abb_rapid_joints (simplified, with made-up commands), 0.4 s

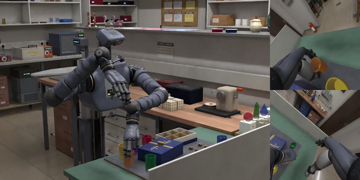R joints 85 54 -45 102 69 -102 36, 549 -308 356, 0 0 -100, 100 0 0, 96, tips 15 -12 123, 21 106 124, 4 106 125, -13 107 122, -28 104 102. L joints 75 -13 -85 63 54 -59 33, 535 -250 78, 0 0 -100, -68 74 0, 46, tips 15 -15 124, 24 -76 125, 6 -76 125, -10 -40 65, -21 -39 59. Torso joints 692. Base. Camera 1796 -1343 737, -73 66 -21, 67 74 -1
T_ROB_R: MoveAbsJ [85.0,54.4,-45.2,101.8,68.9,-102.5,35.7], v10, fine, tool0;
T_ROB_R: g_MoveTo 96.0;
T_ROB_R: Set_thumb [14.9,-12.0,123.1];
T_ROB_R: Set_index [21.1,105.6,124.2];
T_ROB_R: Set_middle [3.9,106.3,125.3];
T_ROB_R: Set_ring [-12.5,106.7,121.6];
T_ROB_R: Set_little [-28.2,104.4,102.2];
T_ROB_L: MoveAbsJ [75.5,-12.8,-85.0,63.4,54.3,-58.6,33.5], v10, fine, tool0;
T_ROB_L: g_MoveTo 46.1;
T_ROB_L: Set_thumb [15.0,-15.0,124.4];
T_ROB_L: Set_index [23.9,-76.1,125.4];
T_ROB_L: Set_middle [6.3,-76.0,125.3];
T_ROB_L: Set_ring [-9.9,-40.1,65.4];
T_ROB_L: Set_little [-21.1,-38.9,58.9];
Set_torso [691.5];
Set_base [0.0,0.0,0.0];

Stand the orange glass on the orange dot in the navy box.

T_ROB_R: MoveAbsJ [85.0,54.5,-45.2,101.9,68.9,-102.5,35.8], v10, fine, tool0;
T_ROB_L: MoveAbsJ [77.2,-12.7,-85.8,63.7,56.0,-58.6,34.1], v30, fine, tool0;
T_ROB_L: g_MoveTo 30.3;
T_ROB_L: Set_thumb [15.8,-27.9,123.1];
T_ROB_L: Set_index [22.9,-70.5,124.4];
T_ROB_L: Set_middle [6.3,-69.9,124.0];
T_ROB_L: Set_ring [-9.9,-40.1,61.1];
T_ROB_L: Set_little [-20.0,-38.9,54.6];
